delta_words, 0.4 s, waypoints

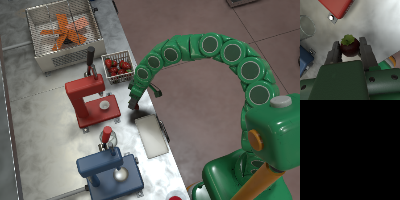R -101 1252 688, -32 92 -25, 34 35 87, 38. Camera 2214, -2 87 49, 100 2 0

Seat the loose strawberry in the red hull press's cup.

R left 22 up 10 away 19 tipaway 6 ccw 14 tipleft 21 close 2
